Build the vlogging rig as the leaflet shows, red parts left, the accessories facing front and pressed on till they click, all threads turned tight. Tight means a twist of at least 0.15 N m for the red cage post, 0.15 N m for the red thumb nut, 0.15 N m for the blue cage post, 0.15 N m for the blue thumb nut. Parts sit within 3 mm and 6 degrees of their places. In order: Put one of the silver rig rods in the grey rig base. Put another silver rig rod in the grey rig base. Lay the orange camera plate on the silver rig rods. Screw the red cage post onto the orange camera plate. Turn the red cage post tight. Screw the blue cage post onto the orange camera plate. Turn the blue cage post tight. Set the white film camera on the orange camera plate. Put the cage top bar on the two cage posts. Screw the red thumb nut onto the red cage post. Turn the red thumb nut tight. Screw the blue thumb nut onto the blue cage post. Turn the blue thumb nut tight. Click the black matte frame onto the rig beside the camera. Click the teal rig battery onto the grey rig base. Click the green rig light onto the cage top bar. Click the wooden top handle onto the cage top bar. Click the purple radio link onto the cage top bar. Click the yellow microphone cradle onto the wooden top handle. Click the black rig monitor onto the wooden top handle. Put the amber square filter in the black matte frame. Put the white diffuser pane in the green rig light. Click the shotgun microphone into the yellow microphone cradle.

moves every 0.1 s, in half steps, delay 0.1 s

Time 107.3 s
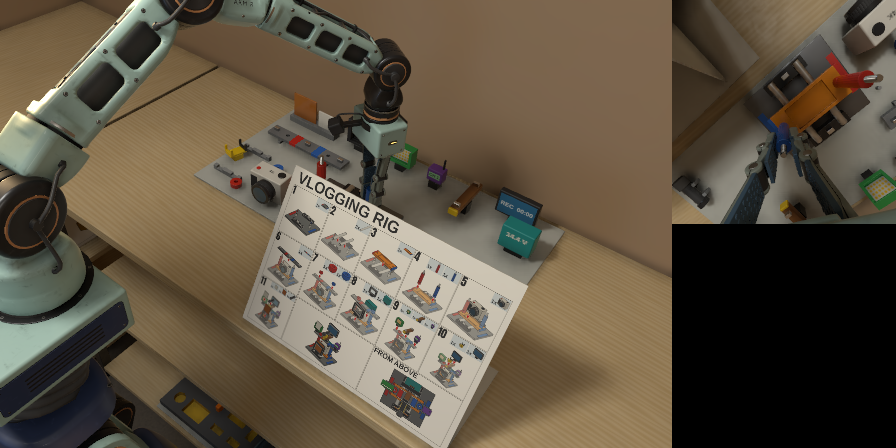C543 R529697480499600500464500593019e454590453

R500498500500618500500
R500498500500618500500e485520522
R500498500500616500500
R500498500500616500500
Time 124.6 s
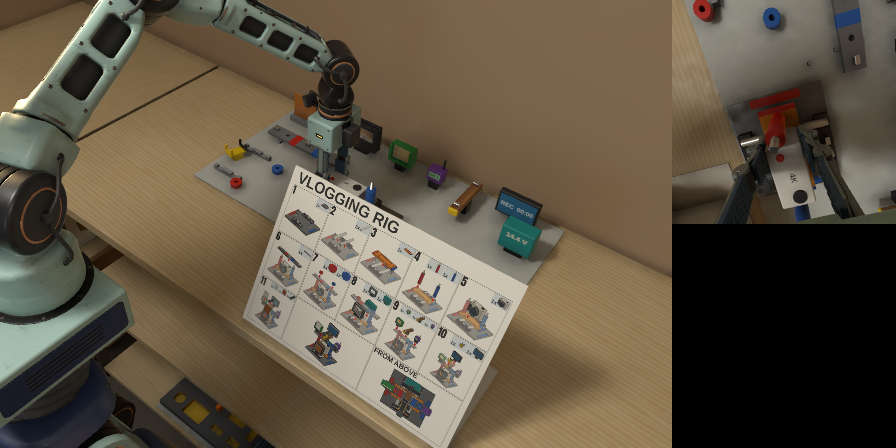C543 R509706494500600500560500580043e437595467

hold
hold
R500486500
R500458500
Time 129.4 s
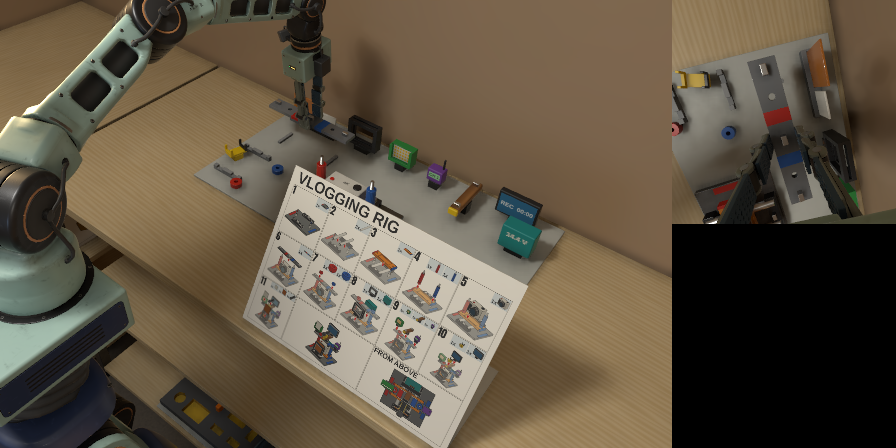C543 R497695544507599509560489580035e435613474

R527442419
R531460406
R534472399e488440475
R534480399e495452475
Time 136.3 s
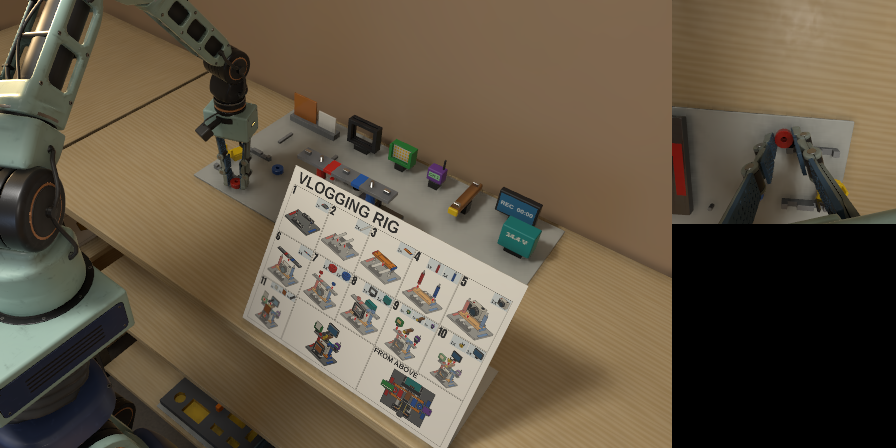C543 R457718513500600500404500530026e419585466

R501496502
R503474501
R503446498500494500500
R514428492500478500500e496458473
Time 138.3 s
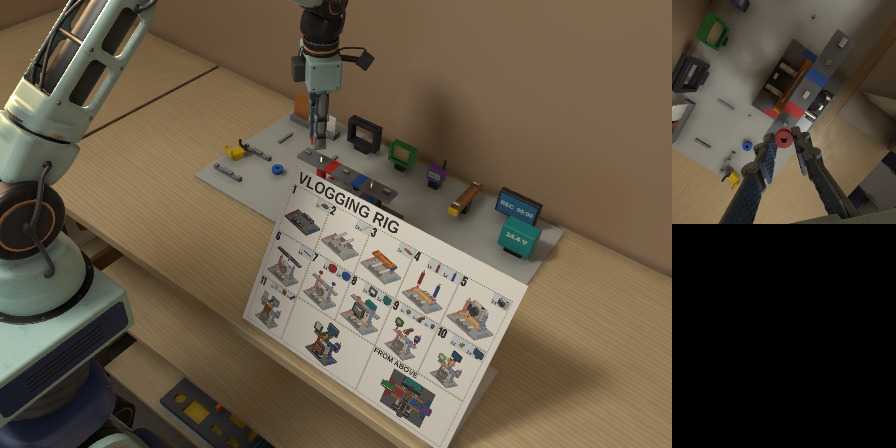C543 R502678498500600500525500403025e450571438

hold
R500500500501500497500
hold
R500500500500500500500
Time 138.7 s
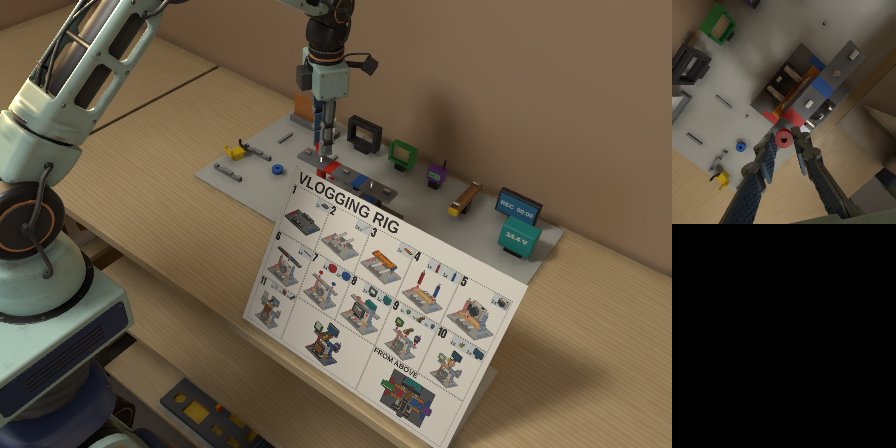C543 R504680498500600500533500406025e452572438

R500500500
R500502500
R500508500
R502514499503500501500
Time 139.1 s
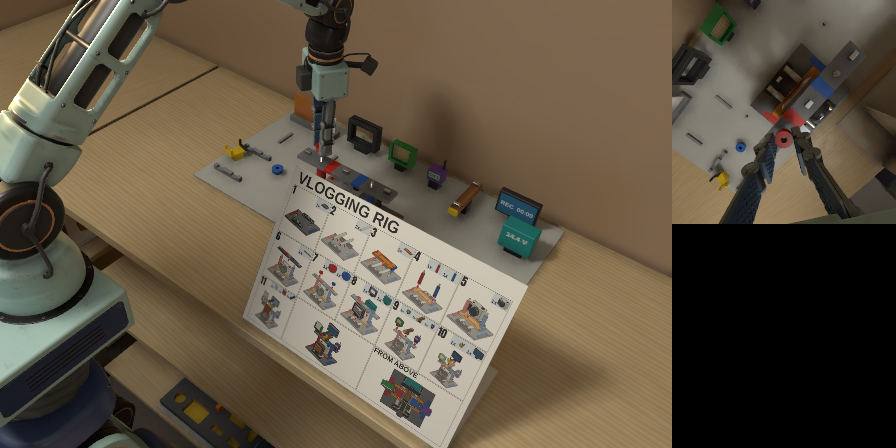C543 R504680498500600500533500406025e452572438

R502514499
R500512500
R501514502
R500514500
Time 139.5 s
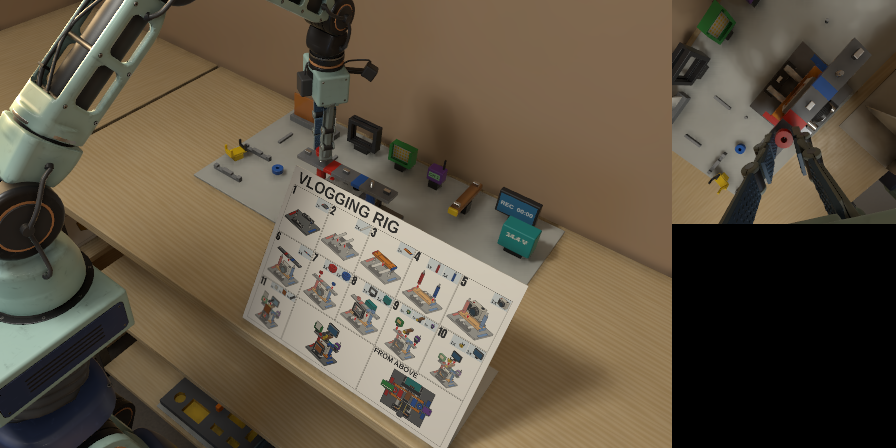C543 R504683498500600501533501406025e453573438

R500508500
hold
hold
hold
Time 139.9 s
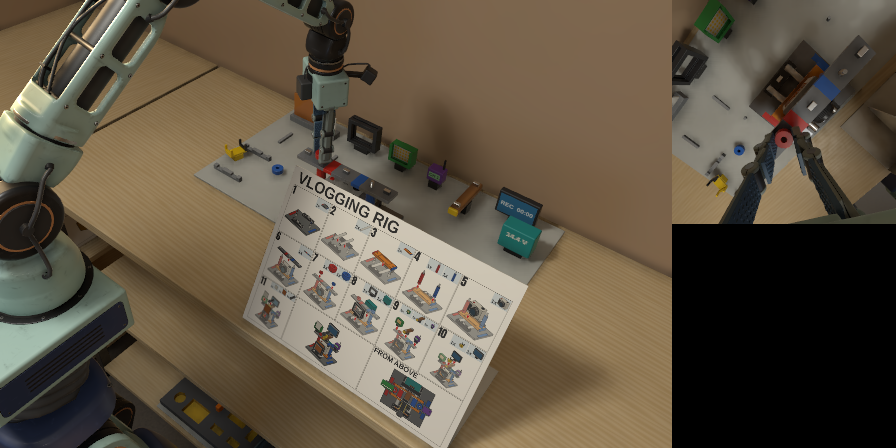C543 R504685498500600501533501406025e453574439

R500504500500548500500e484500516
R500504500500598500500
R500504500500616500500
R500504500500618500500
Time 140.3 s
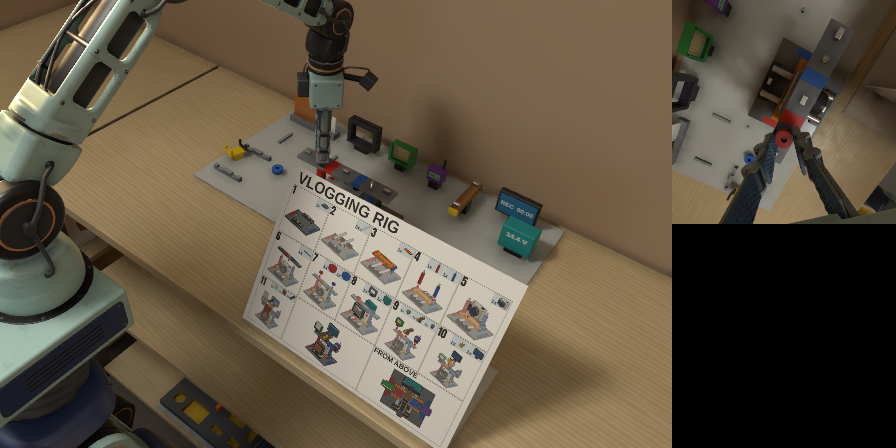C543 R504685498500600501498501400025e451573441

R500504500500618500500
R500504500500618500500
R500504500500618500500e472508528
R500502500500618500500
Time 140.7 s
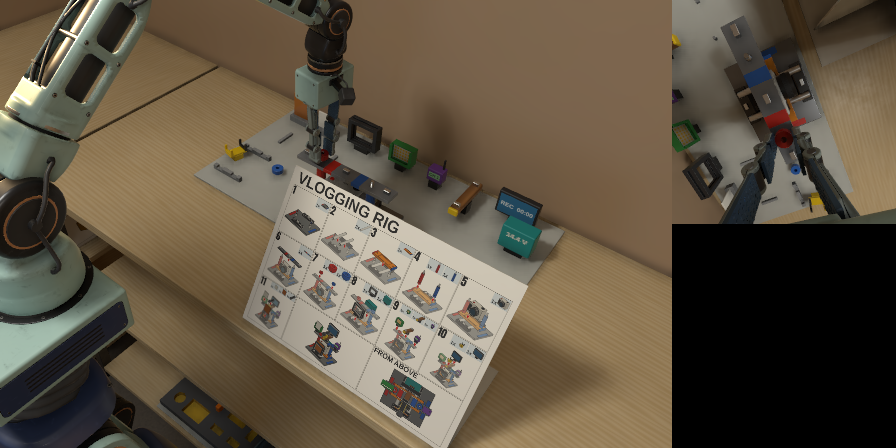C543 R504685498501600501422501438025e446574446

R500502500500618500500
R500502500500616500500
R500502500500616500500
R499502498500618500500e475516529
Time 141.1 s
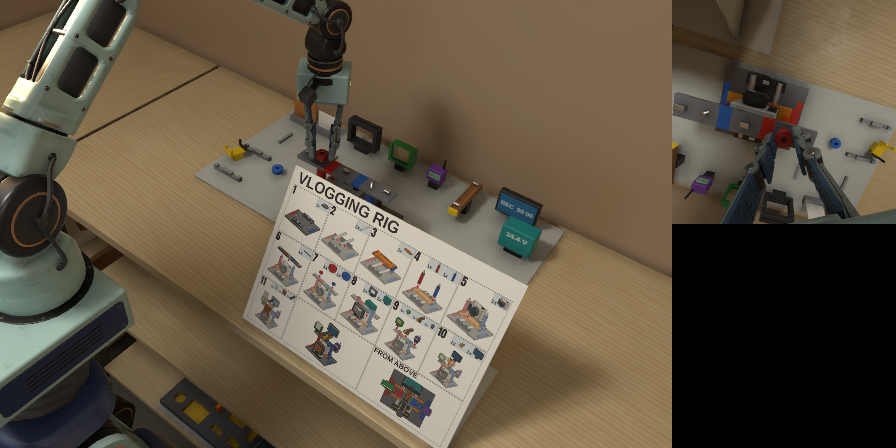C543 R504685498501600500402501520025e440576451

R499502498500618500500
R499502498500618500500
R499502498501616502500
R499502498501618502500
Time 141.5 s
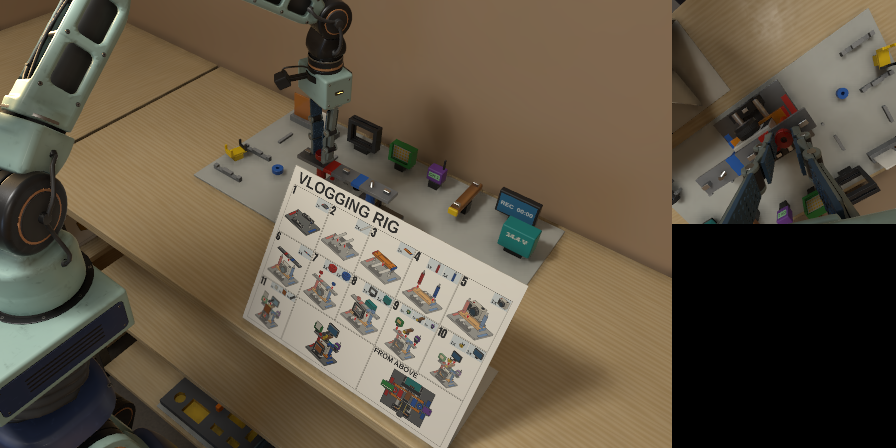C543 R504685498500600500454500589025e435579457

R499502498500616500500e477522525
R499502498500616500500
R499502498500616500500
R499502498500618500500
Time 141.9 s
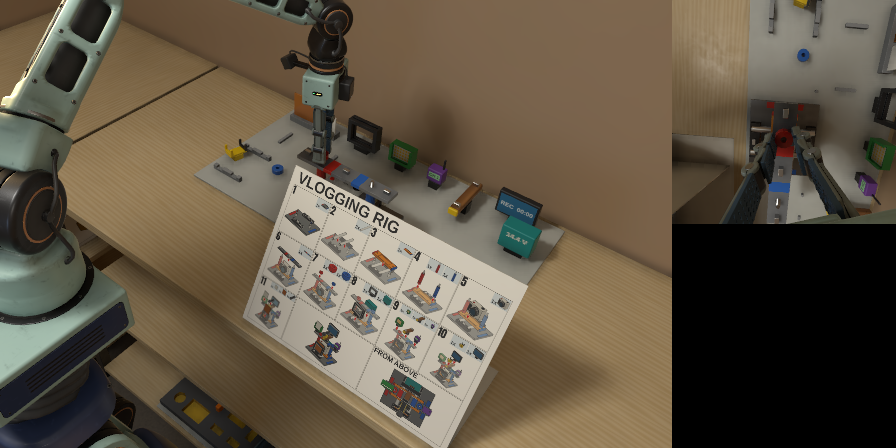C543 R504685498499600500539501592025e432583462

R499502498500616500500e481522523
R499500498500616500500
R499500498500616500500
R500500500500608500500
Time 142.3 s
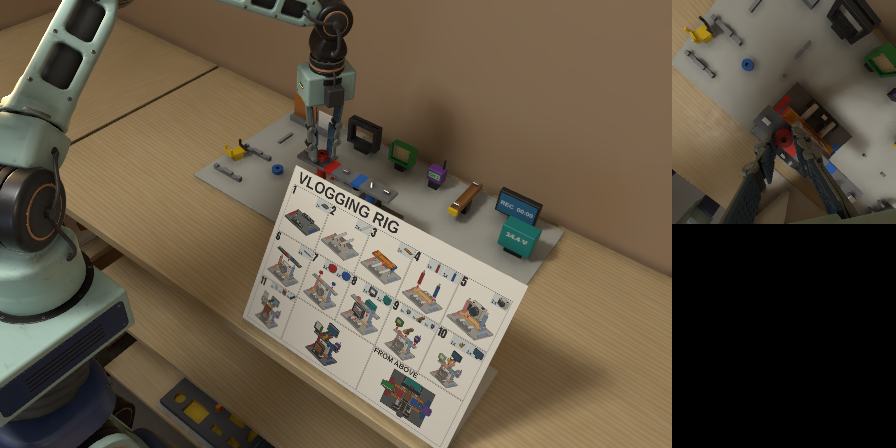C543 R504686498499600501596501528025e428588466

R500500500500568500500
R500500500500524500500
hold
hold
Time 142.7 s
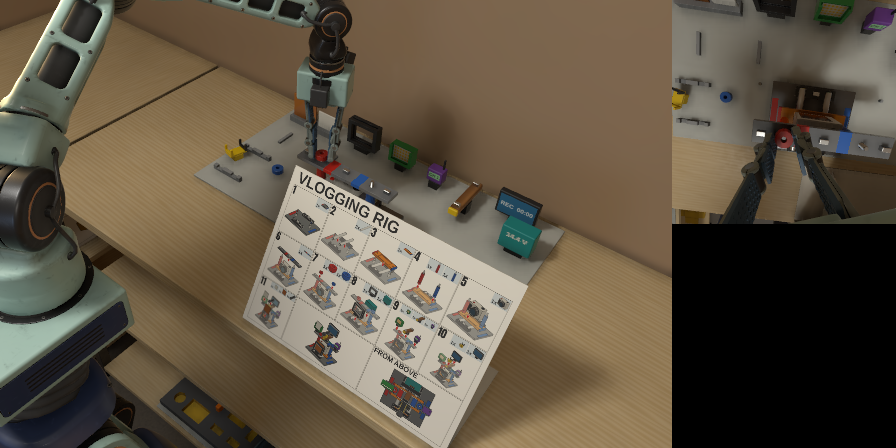C543 R504686498499600501597501476025e426590468

R500500500500500500513
hold
hold
hold
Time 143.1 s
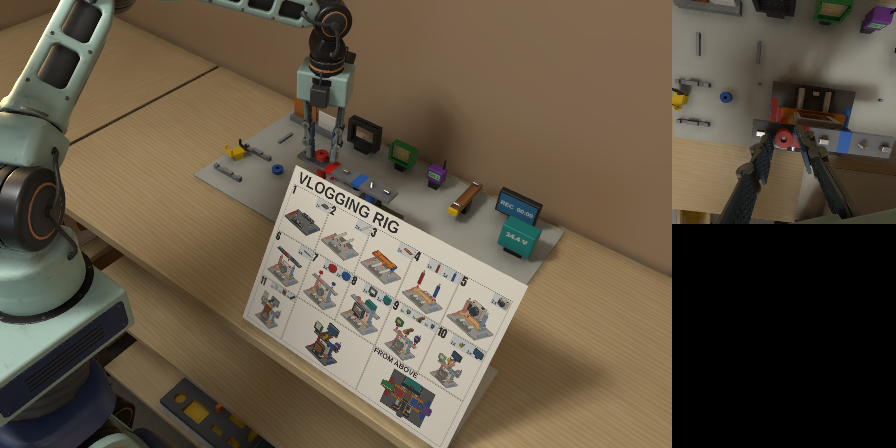C543 R504686498499600501597501476039e426590468

R500500500500492500500e497504502
R500498500500450500500e502496496
R500494500500406500500
R500494500500388500500
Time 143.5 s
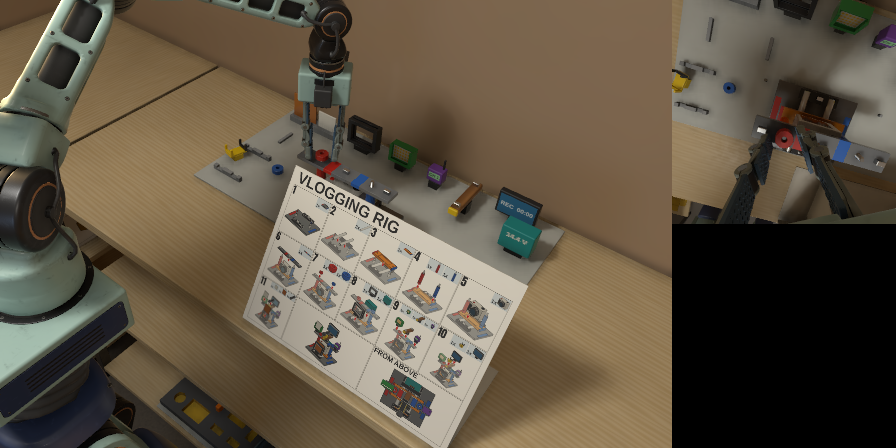C543 R503685498499600501600501501039e426590468

R500498500499384498500
R500500500499384498500
R500500500500384500500e515482482
R502500499500384500500
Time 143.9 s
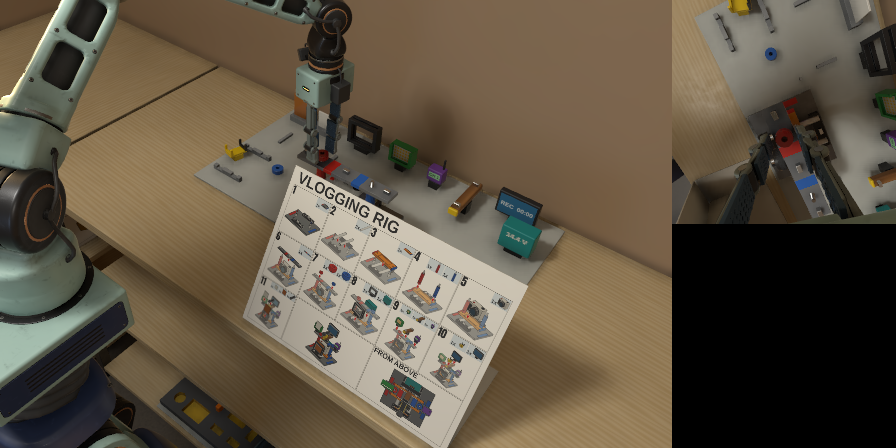C543 R503685498499600500563501578039e430584463

R500500500500384500500
R500498500500384500500
R500500500500386500500e517484481
R500500500500384500500
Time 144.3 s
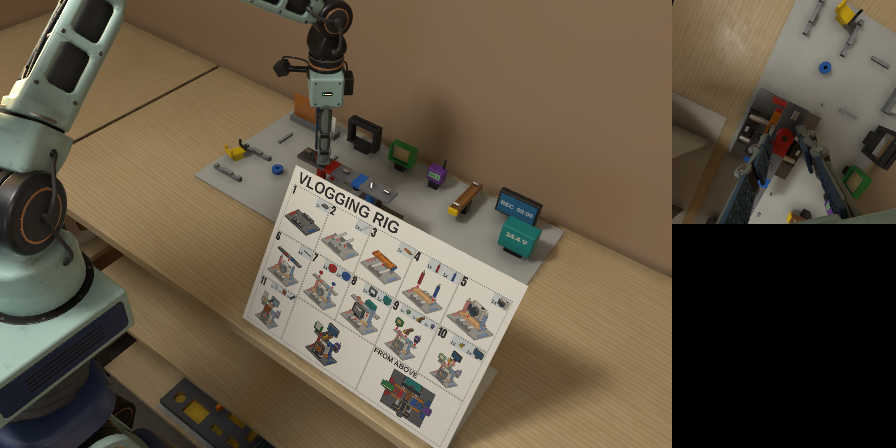C543 R504685498500600500480500598039e434580458

R500500500500382500500
R500498500500384500500
R500500500499386498500
R498500501499386498500e517490481
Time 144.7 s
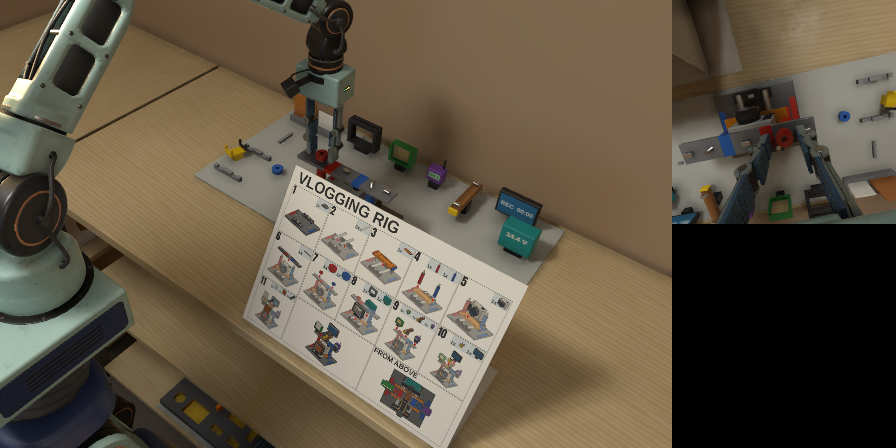C543 R504685498500600500412500547039e438577453

R498500501500384500500
R500500500498384501500
R502500499500386500500
R500500500500382500500e520492479
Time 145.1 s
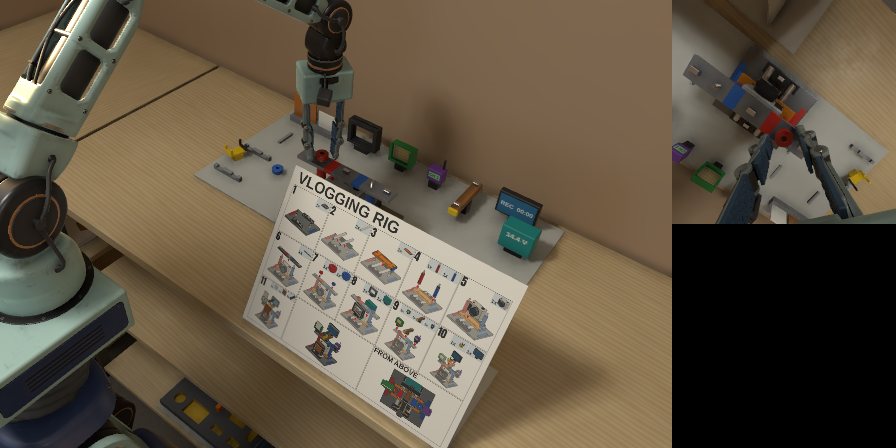C543 R504684498501600500407501462039e443575449

R499500498500382500500
R498502501500384500500
R500502500500384500500
R500502500500384500500
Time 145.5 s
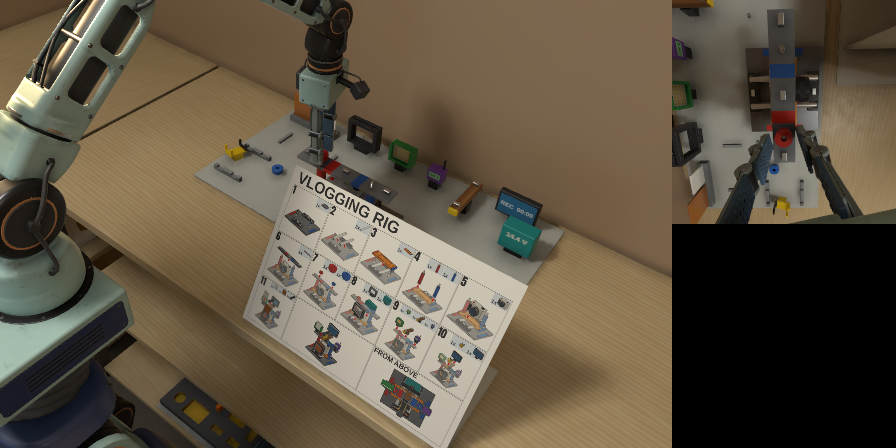C543 R504685498500600501471501404039e448573444

R500502500500392500500
R500502500500434500500
R500500500500476500500
hold
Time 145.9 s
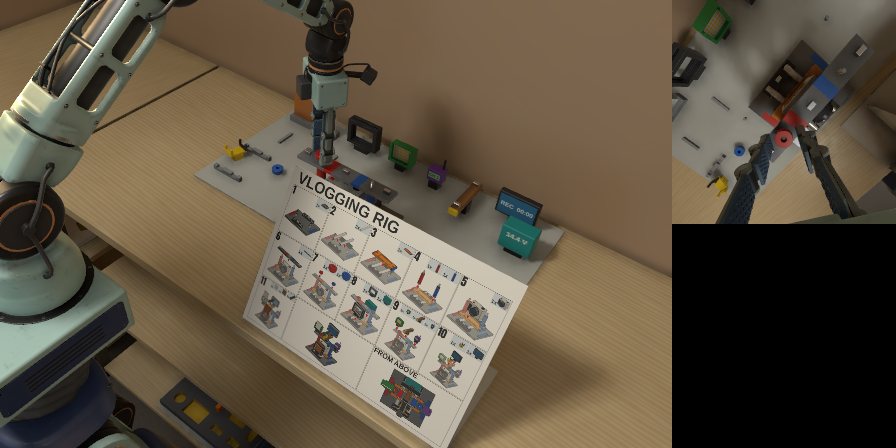C543 R504685498500600501533501406039e453574439

hold
R500500500500502500461
hold
hold
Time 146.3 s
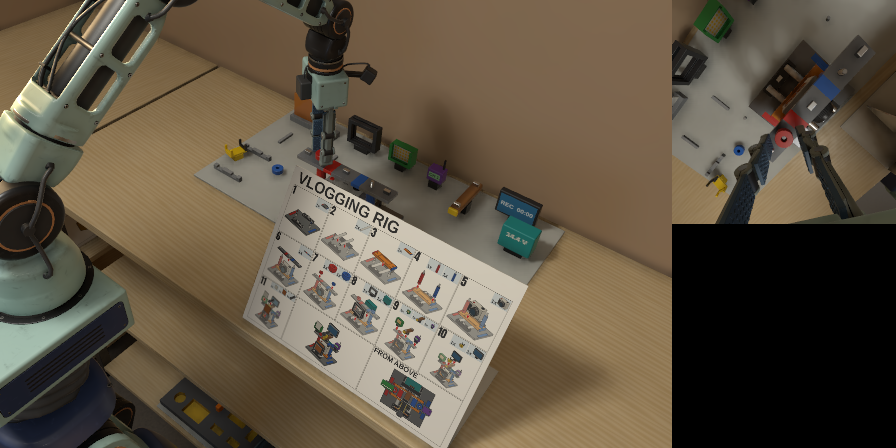C543 R504685498500600501533501406036e453574439

hold
R500500500
hold
R500500500500508500500
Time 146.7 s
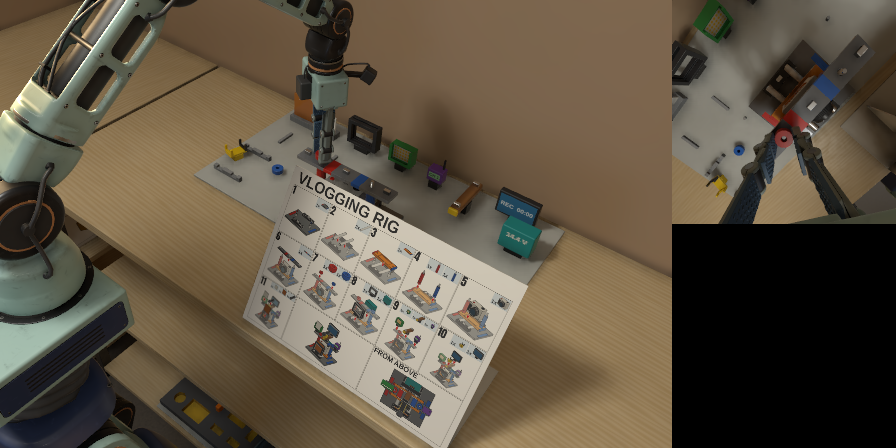C543 R504685498500600501533501406026e453574439

R500500500500548500500e485500514
R500500500500592500500
R500500500500614500500
R500500500500616500500
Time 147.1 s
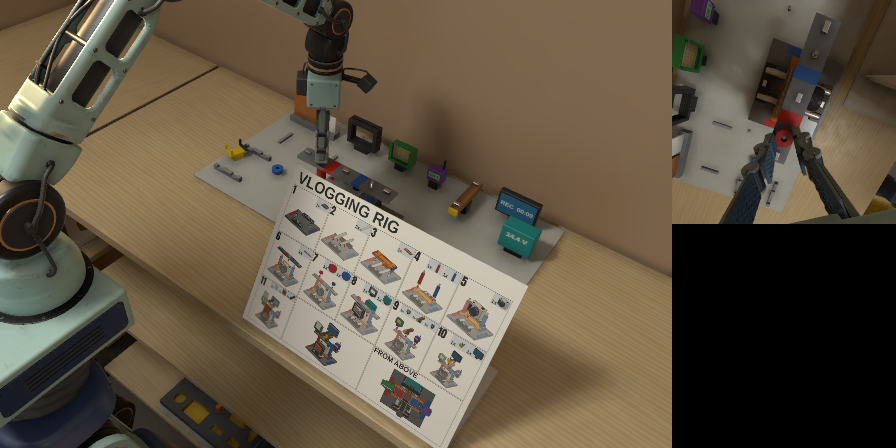C543 R504685498500600501487501401026e450574442

R500500500500618500500
R500500500500616500500e471504526
R500500500500616500500
R499500498500616500500
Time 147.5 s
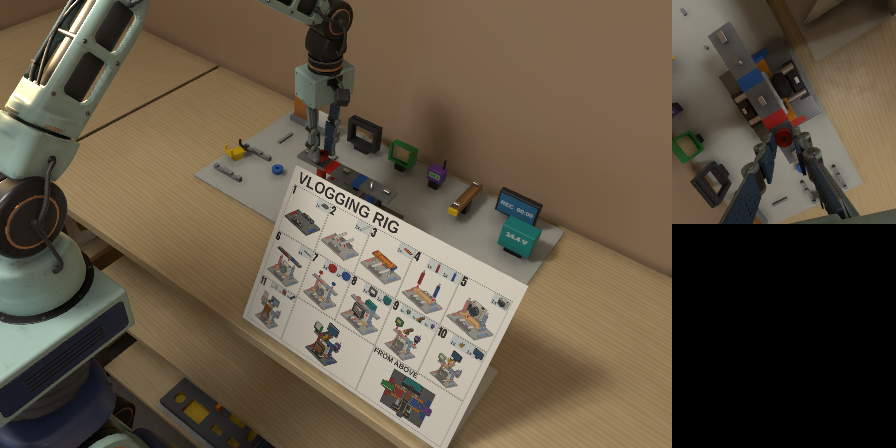C543 R504685498500600501415500448026e445574447

R499500498500616500500
R499500498500618500500
R499498498500616500500e474514527
R499498498500614500500
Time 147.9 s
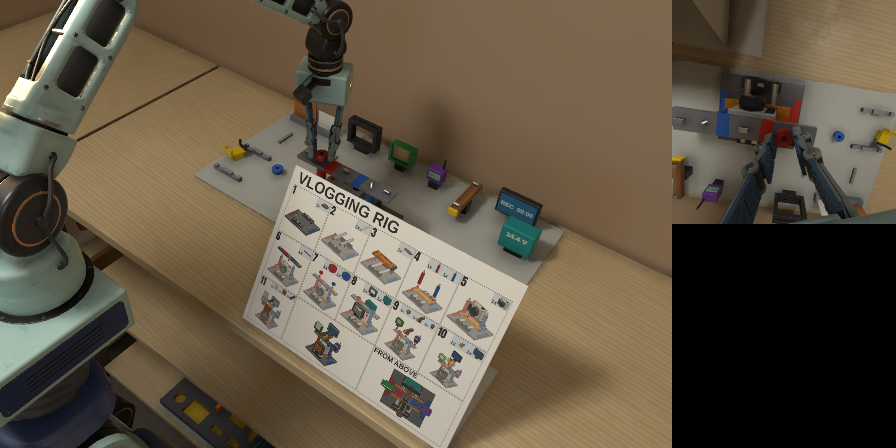C543 R504685498500600500406500533026e440576452

R499498498500614500500
R499498498500616500500
R499498498500616500500
R499498498501618502500
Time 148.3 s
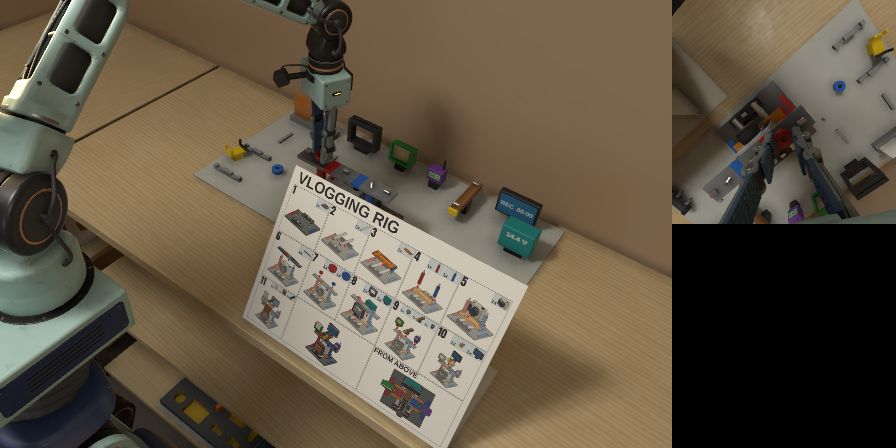C543 R504685498500600500464500593026e435579457

R499498498501618502500e480522525
R499498498500616500500
R499498498500616500500
R499498498500618500500
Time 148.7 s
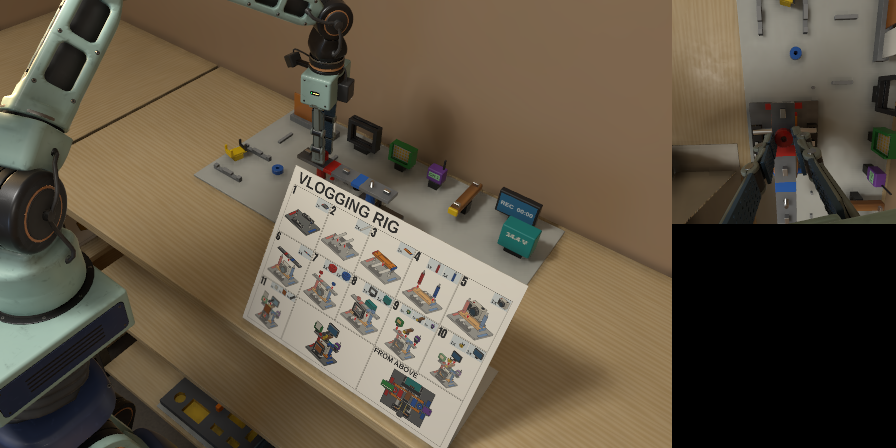C543 R504685498499600500550500587026e431584462

R497498499500616500500
R497498499500616500500e480524521
R497498499500616500500
R499498498500608500500
